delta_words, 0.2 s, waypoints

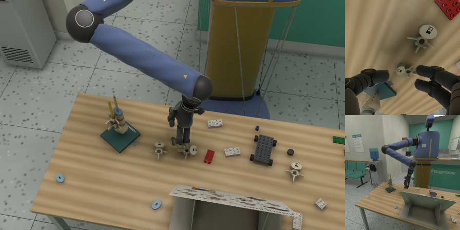R -14 1311 800, -31 95 -6, 25 2 -97, 49, tips 0 -37 159, 15 35 160, -15 35 161. Base. Camera 1415, -1 83 56, 100 1 0

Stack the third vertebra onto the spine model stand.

R right 46 down 15 near 19 cw 5 tipleft 1 open 1t500500500i500500500m500500500 B500500500
